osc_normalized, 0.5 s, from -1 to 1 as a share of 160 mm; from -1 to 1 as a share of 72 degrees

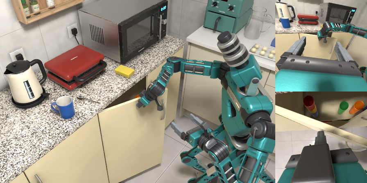R 558 -171 360, 44 -35 -83, -62 -78 0, 0. L 400 156 548, 43 -90 -7, -90 -43 -7, 94. Camera 666 895 1370, -7 -76 -65, -99 11 -2

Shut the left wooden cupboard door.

[0.114, -0.273, -0.001, -0.006, -0.011, -0.030, 1.00, 0.000, 0.000, 0.000, 0.000, 0.000, 0.000, -1.00]
